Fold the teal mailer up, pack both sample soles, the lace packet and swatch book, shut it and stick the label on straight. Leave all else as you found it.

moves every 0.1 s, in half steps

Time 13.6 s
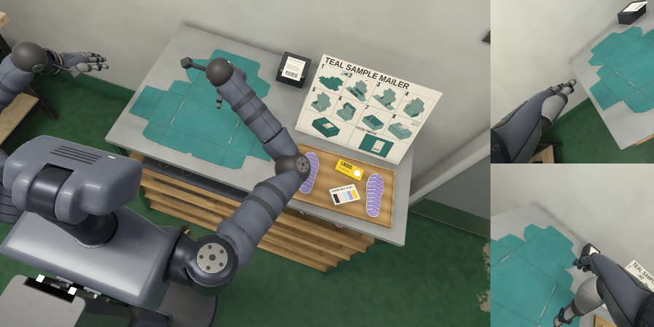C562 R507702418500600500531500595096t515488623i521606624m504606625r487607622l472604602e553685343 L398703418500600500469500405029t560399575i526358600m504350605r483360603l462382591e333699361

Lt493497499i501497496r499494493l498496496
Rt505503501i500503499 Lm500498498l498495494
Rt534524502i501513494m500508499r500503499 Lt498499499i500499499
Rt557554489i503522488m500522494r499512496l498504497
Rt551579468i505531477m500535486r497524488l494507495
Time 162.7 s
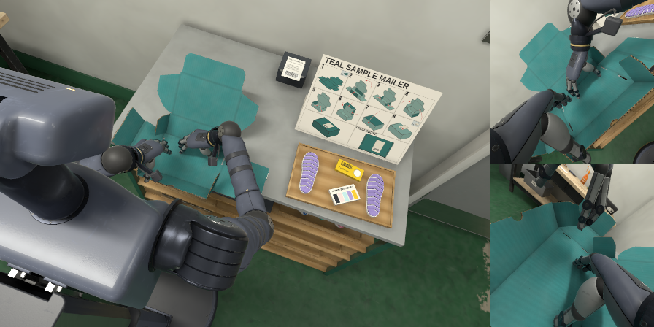C562 R484756388498600502404498528096t515489622i521606624m504607625r488607622l472604602e532707309 L455734365500600501455501411096t515512623i521394624m504394625r487393622l472398603e369713326

L495528487498490499500
L496538485500490500500
L496544490500492500500
L497556497500494500500e488498486
L499564502
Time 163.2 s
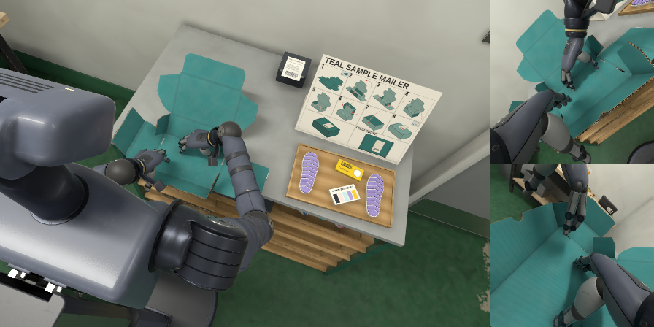C562 R484756388498600502404497528096t515489622i521606624m504606625r488607622l472604602e532707309 L454745362500600501462501408096t515512623i521394624m504394625r487393622l472398603e367713320

L499558506
L502544512
L507522525
L511502540
L512486542
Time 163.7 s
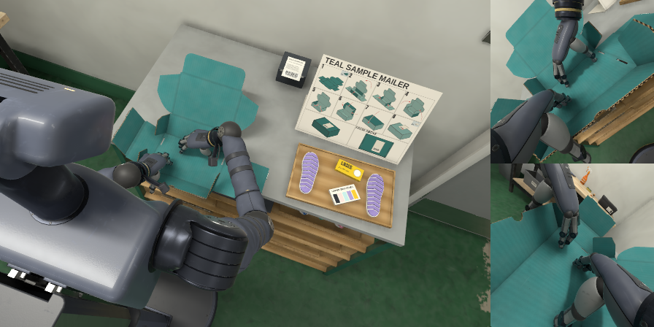C562 R484756388498600502404497528096t515489622i521606624m504606625r488607622l472604602e532707309 L456754366500600501462501407096t515513623i521394624m504394625r487393622l472398603e368713321

L511478541
L512482544t500497501
L513488547
Rm497501500 L510496539
L504506526t500497501
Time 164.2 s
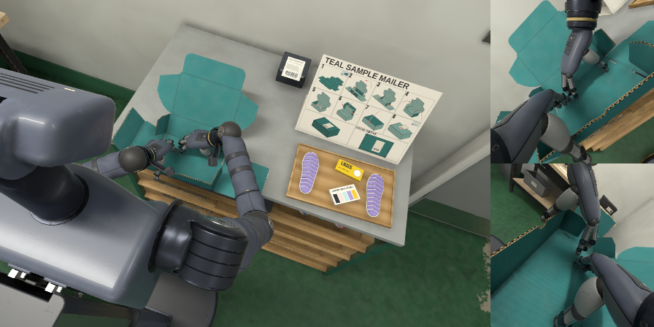C562 R484756388498600502404497528096t515489622i521606624m504607625r488607622l472604602e532707309 L459749376500600501462501407096t515513623i521394624m504394625r487393622l472398603e373714328

L499520506e496498505
L495530491
L493534486t501497501
L496528490
Rm497500502 L499524497
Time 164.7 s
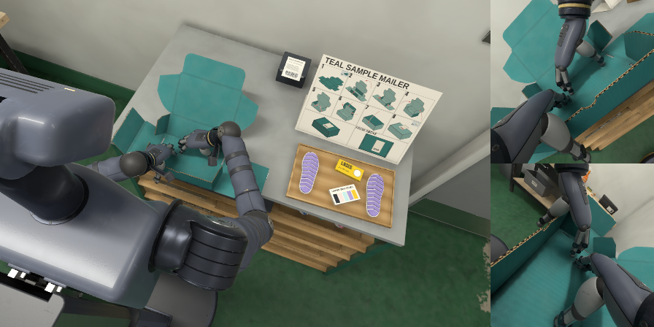C562 R484756388498600502404498528096t515489622i521606624m504607625r488607622l472604602e532707309 L458755374500600501462501407096t515511623i521394624m504394625r487393622l472398603e372713326

R501518498t503503501 L498526504
R501496498m498500502e495504496 L498522504t500501500
R503468499
R506432502498502499500t500499500m501499500 L498520504
R514408502500502504500t498497500m502499499 Lm501498502
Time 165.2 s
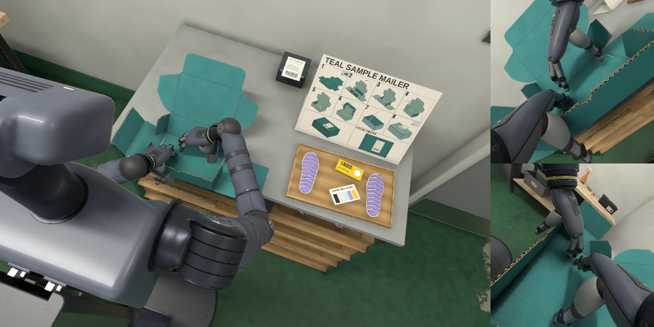C562 R485748387499600501404499529096t518491623i521606624m502607626r488607622l472604602e533707309 L458756374501600504462504408096t516512623i521394624m504395624r487393622l472398603e371714325

R522402499502502512500 Lt499500500
R529410499503502519500t498498500 Lm501498502
R533442503500504526500
R535474509493508532500 Lm501499502
R538492512482516538500m501500500
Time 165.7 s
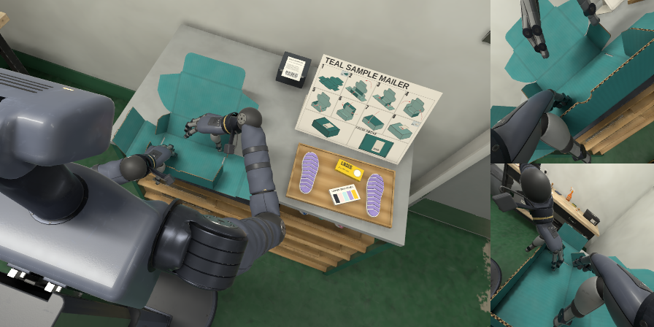C562 R492729387479598502408480533096t515488623i521606624m503606625r488607622l472604602e539705307 L458756374501600505462505407096t515512623i521394624m504394625r487393622l472398603e371714325

R541496515471522542500
R545500521460528548500
R550502526450534555500
R554506527443538563500
R549510528442538560500 Lm501498502
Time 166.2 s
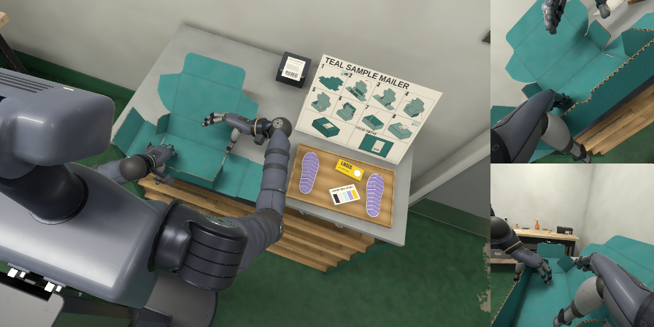C562 R501727390438577482433462564096t515488623i521606624m504606625r488607622l472604602e538704310 L458756374502600505462505407096t515512623i521394624m504394625r487393622l472397603e371714325

R530510517462522538500
hold
R500502504498502499500
L497520501
Lm501498500
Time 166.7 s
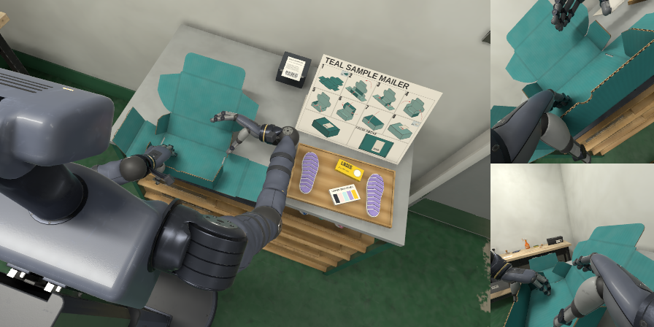C562 R506727392420555477453465581096t515488623i521606624m504606625r488607622l472604602e537704311 L458756374502600505462505407096t515512623i521394624m504394626r487393622l472397603e371714324

hold
hold
R500504504
R501506507
hold
hold
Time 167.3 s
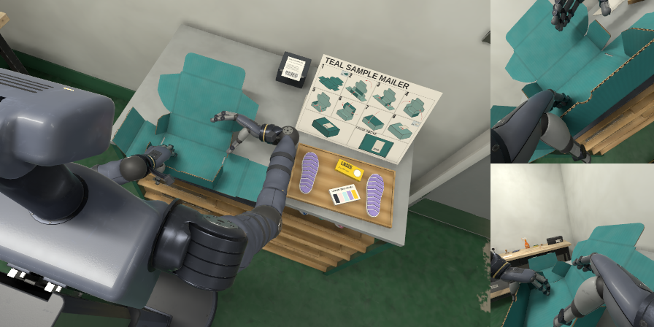C562 R506727393420555477452465581096t515488623i521606624m504606625r488607622l472604602e537704312 L458756374501600505462505407096t515512623i521394624m504393625r487393622l472397603e371714324

hold
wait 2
Rt514506502i501506498m500503500
Rt545536498i502518491m500514497r499506498l499501499
Rt559566481i504525485m500526492r498512495l496504498
Rt540587461i504528478m500534484r496528484l492511492
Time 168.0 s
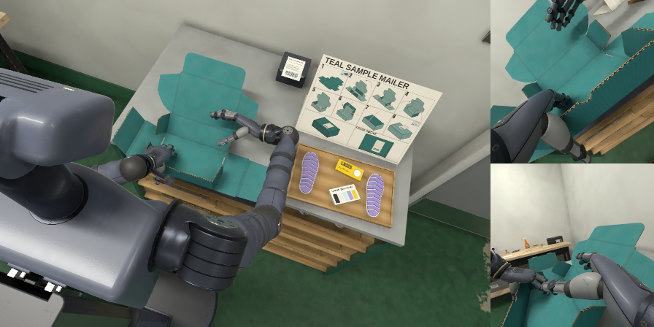C562 R506727393420555477452465581077t572535614i524628612m504627620r486617618l470605602e537704312 L458756374501600505462505407096t515512623i521394624m504393625r487393622l472397603e371714324

Rt500581454i503518484m500531481r496530479l489519483 Lt501500499
Rt480551470m500518487
Ri501505495m500509492r498510490l496508491
Rt488507498 Lt500500501m500499501
Rt494504499l499500499 Lt500498501
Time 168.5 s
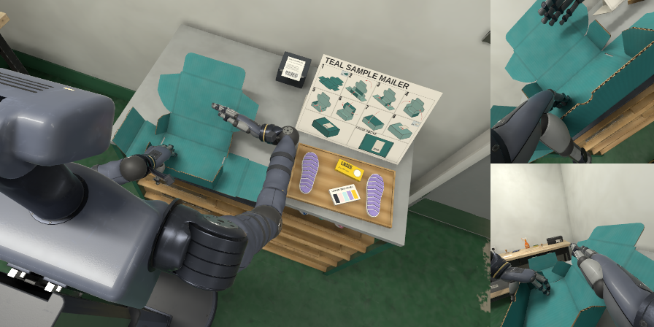C562 R506727393420555477452465581032t559602576i526644597m504653603r482644598l461622587e537704312 L458756374501600505462505407096t516513622i521394624m504393625r487393622l472397603e371714324

R500502504 Lt500497501
Rl500500499 Lt500496501m501500502
Rt498501500l500499500
Rt499501500l499503496 Lt499498500
Rt501500500l499504495
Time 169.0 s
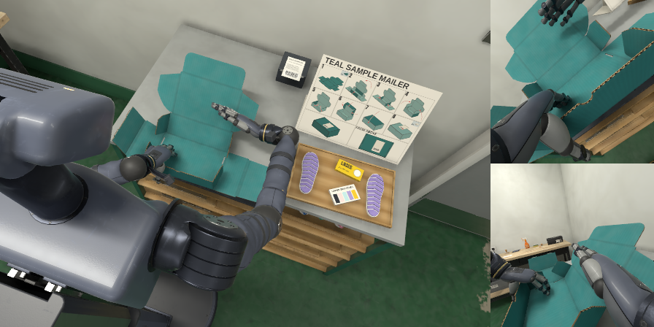C562 R506727393420556477452465581030t555604575i527644597m504653602r482645597l461619590e537704312 L458756374502600505462505407096t516509624i521394624m504394626r487393622l472397603e371714325

Rt501500500
Rt502499500 Lm501499501
hold
Rt499500500
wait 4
Lt501500500
Lm501499500
hold
hold
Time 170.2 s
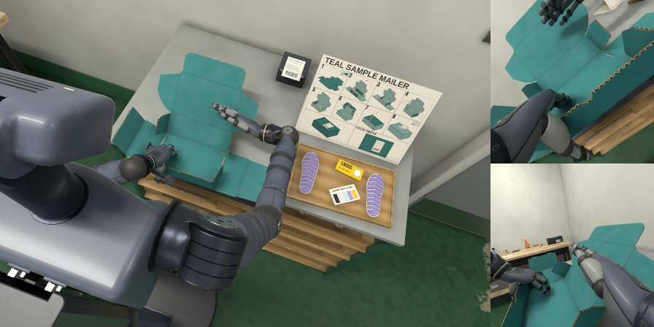C562 R506727393420555477452465581030t556604574i527644597m504653602r482645597l460621588e537704312 L458756374501600505462505407096t516508623i521394624m504393625r487393622l472397603e371714325

hold
hold
Lt499500500m501500502
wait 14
R499518493
R493536480
R491542475
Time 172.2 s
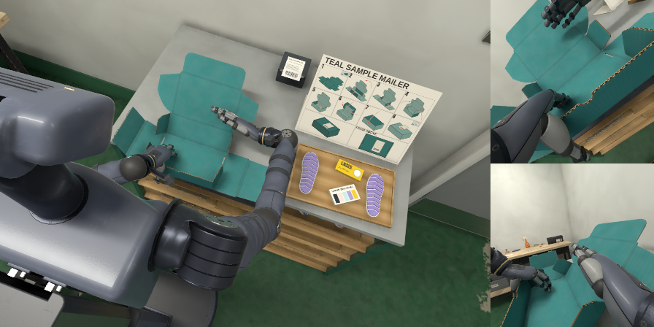C562 R505731390420555477452465581030t556604574i527644597m504653602r482645597l460621588e536705309 L458756374501600505462505407096t515508623i521394624m504394625r487393622l472397603e371714325

R493540475500498500500
R493536480
R494530482
R494528482l501500500
R496526483502500501500l501500500
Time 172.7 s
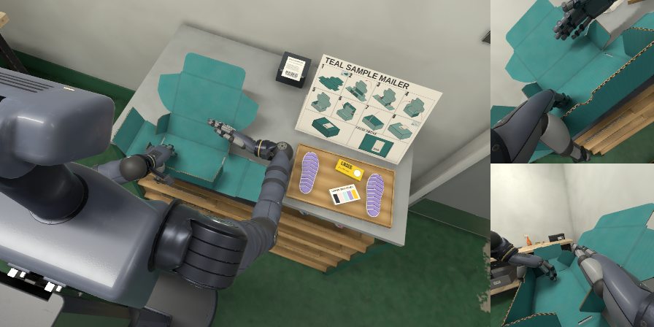C562 R503740384420556476452465580030t556604574i527644597m504653602r482645597l461621588e534708304 L458756374501600505462505407096t515508623i521394624m504394625r487393622l472397603e371714325

R499524482510496496500l500500499 Lm500500502
R500522478521492492500l499503496
R499526476527490488500l498503496
R499528476531488489500l498503496
R500530478531486489500l498502496
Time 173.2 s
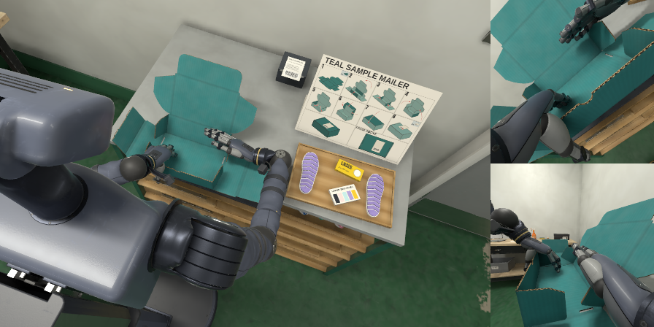C562 R503745378427566485443453567030t556604574i527644597m504653602r482645597l461622586e534710299 L458756374502600505462505407096t515508623i521394624m504394626r487393622l472397603e371714325

R502532481533488490500l498501497
R502532481533488490500l498501497
R503534484530488491500l498501497 Lm501499501
R503536488527490492500l498501496
R501538492525492493500l499501496
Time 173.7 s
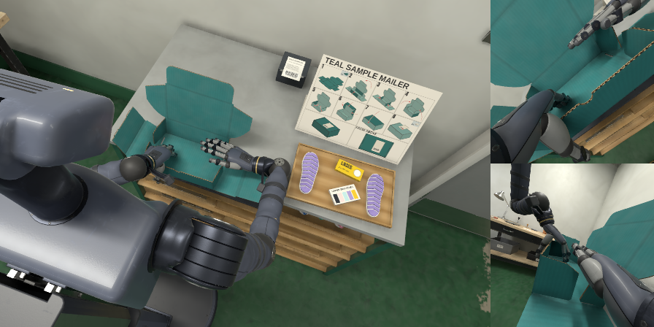C562 R504752373435576501432441543030t556604574i527644597m504653602r482645597l460623585e533711294 L458756374502600505462505408096t515508623i521394624m504393626r487393622l472397603e371714325

R500540496519492495500 Lm501500501
R501540498514494497500l499500497
R500530500505496498500l499501497
Rl499500499 Lt500503500
Rt506497503l499499502 Lt500504500
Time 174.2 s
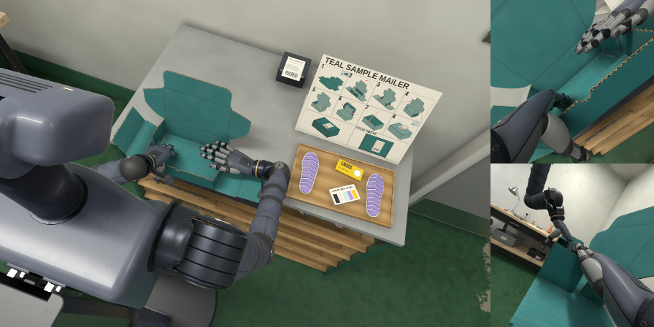C562 R505757374437577508428438532027t551607572i527644597m504653602r482645597l459626579e533711295 L458756374502600505462505407096t515509623i521394624m504394625r487393622l472397603e371714325

hold
Rt507496504l500498504
Rt507495504
Rt505496504l500497504
Rt504496504l499497504
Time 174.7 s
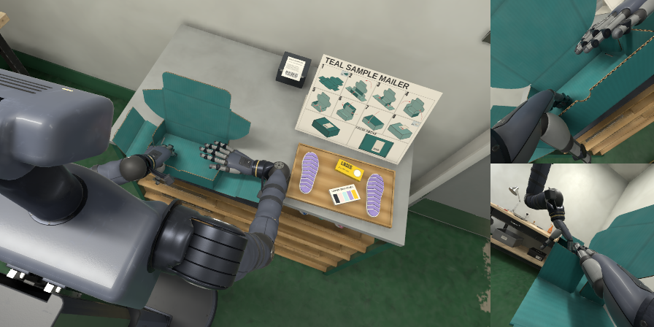C562 R505756373437577508428438532028t553606573i527644597m504653602r482645597l460625581e533711295 L458756374502600505462505407096t515512623i521394624m504393625r487393622l472397603e371714325

Rt505495505l499497504 Le508502497
Rl499497504 L499518502e516508478
Rt508494504 Le521510466
Rt509494504l500497504 Lm500500501e517508475
R496526494t510494503l500497504
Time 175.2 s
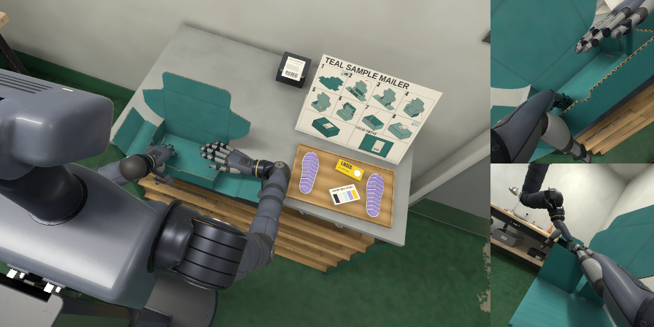C562 R505756374437577508428438532028t552605575i527644597m504653602r482645597l460623584e533711295 L458756374501600505462505407096t515512623i521394624m504393625r487393622l472397603e374715318

Rl500497504
Rt510494503l499497504
Rl499497504
hold
Rt508494504l499498502
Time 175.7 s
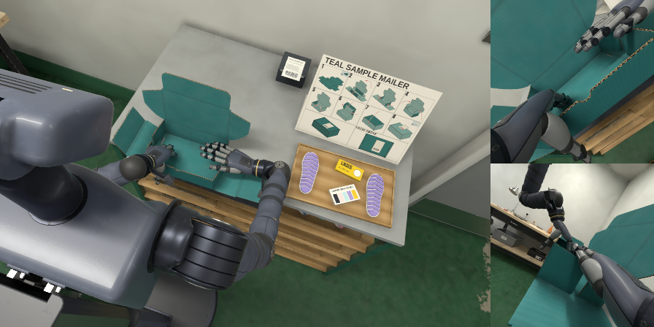C562 R505756374437577509428438532030t556604574i527644597m504653602r482645597l461622586e533711295 L458756374501600505462505407096t515512623i521394624m504393625r487393622l472397603e374715318

Lt500499501i500502501m500502501r500502500l500502501
Rl498499501 L498502499t500491501i500510501m500511500r500510500l500508504
Rt508494503 L497476497t500487501i500512501m500513500r500512500l500510505
L500438500495504502500t500486501i500513500r500511500l500511504
Rt507495503 L500402504498510499500i500512500m500512500r500511500l500512502
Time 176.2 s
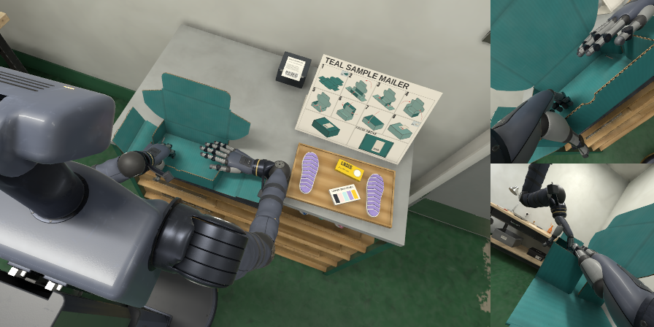C562 R505756374437577509428438532030t556603575i527644597m504653602r482645597l460623585e533711295 L458750374500600502461502408079t515500626i521407625m504405625r488405622l472409608e374715319

Rt507495503l498498502 L499396506501518498500i500512500m500512500r500511500l500512501
L496406509505526498500t499497498i500512500m500512500r500511500l500511500
L486426518509536495500t499491499i500512500m500512500r500511500l500504500
L474444526511546489500t500489500i500505500m500512500r500512500l500504500
L459456530513554484500t500488500i500505500m500505500r500505500l500503500e376428551
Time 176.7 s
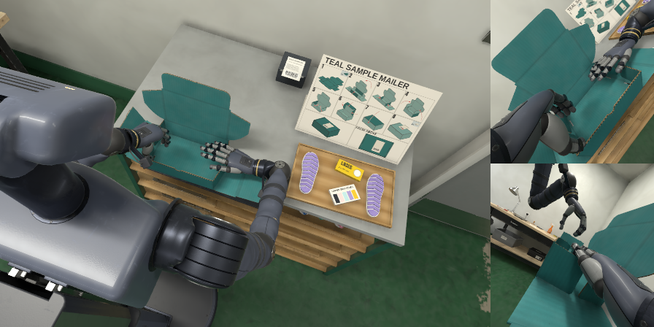C562 R505756374437577509428438532030t556603574i527644597m504653602r482645597l460623585e533711295 L455726377506599508437510423048t515488624i521425625m504425625r488423622l473423609e365710331

Rt506496503 L446464536515560480500t500493500i500501500m500501500r500505500
L440472538514558478500t501488498i500509498m500503499
L443480537511552479500t500497500i500502500m500503500
L446486534510544481500t501492499i500505500m500503500e409352546
Rt505496503l499498503 L454494531507532483500t500501501i500497501m500500501
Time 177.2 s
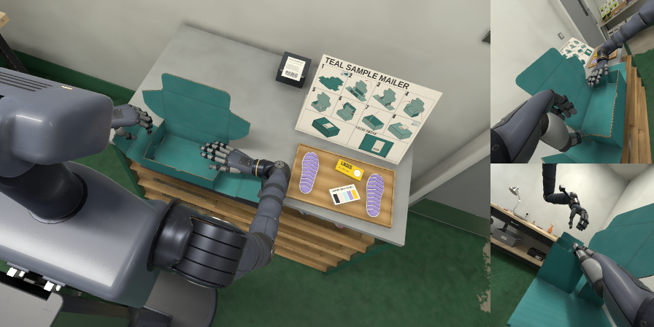C562 R505756374437577509428438532030t556604574i527644597m504653602r482645597l460623585e533711295 L441719385529595512411532467031t515476624i521431625m504429625r488428622l473425609e331676344

L460500527503520488500
L466504523499516491500
Rl499498503 L466504523501516492500
L466504523501516492500
Rl499497503 L459508524500520489500e496520474
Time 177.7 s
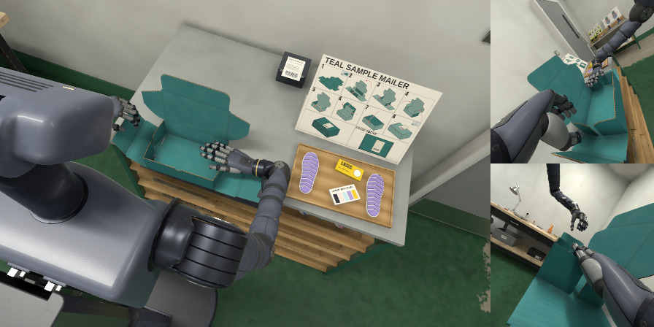C562 R505756374437577509428438531030t556604575i527644597m504653602r482645597l460624584e533711295 L431718391540592508410540483034t515477624i521428625m504428626r488428622l473425609e325661346

L440512533501526487500e499536467
Rt506496502l499497503 L424514540500530485500
L421516542501530483500
L424526540501528483500
Rt506496502 L440546533499524487500
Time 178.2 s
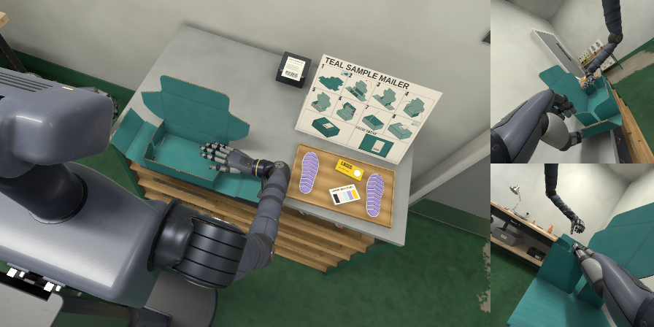C562 R505756374437577510428438530030t556604575i527644597m504653602r482645597l461622587e533711295 L411722400554584497416554506034t515477624i521428625m504428626r488428622l473425609e328672342

Rl498499500 L475580518498514490500
L503594503e542556509
Rl498500500 L511560500e524528506
Rl498500499 Le506506502
hold
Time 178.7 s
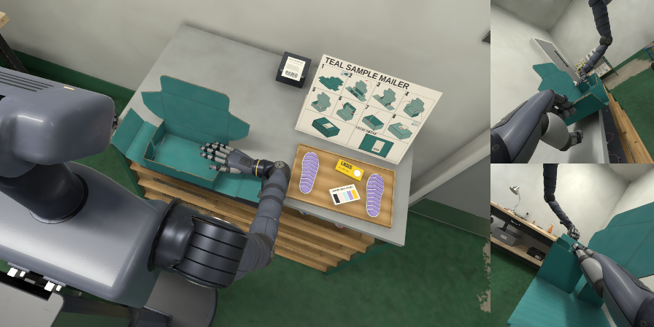C562 R505756374437577510428438531030t556604574i527644597m504653602r482645597l461623586e533711295 L408737401558581493419558511034t515477624i521428625m504428626r488428622l473425609e336683344

Rt505496502l497499499
Rl497499499
Rt504497503l497499499
Rt509495502l498500498 L505502504
Rt508495503l497500497
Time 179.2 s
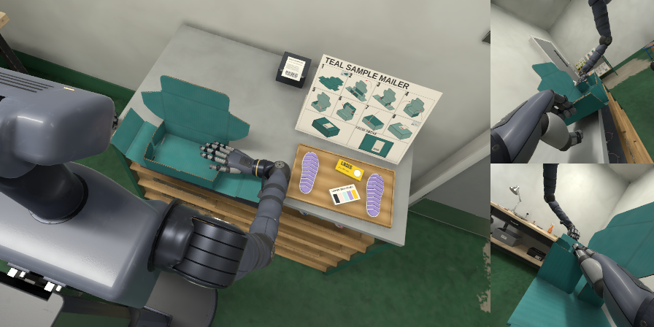C562 R505756374437577509428438531029t555604574i527644597m504653602r482645597l460623585e533711295 L409737401557582493419557511034t515477624i521428625m504428626r488428622l473425609e336683344

Rt507496503
Rt505496504l498501496
Rt505495504l499500498 L501502503
Rt506495504l500499501
Rt506495504l501498503
